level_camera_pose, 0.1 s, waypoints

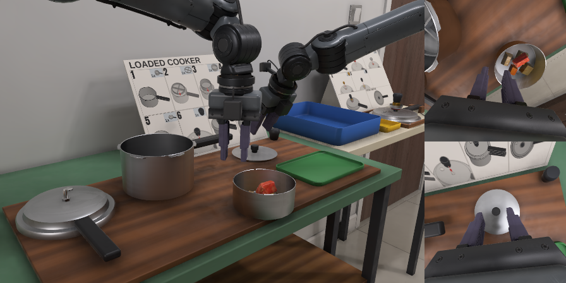R 131 274 973, -30 87 40, 80 0 60, 44. L 45 251 698, 0 100 0, 98 0 -19, 28. Base. Camera 1172, 0 31 95, 100 -1 0
R533568493470587540580500560044 L511563425500600500598500481028 B500500500

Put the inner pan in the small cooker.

R532568493470587539580500561044 L511563425500600501598500482028
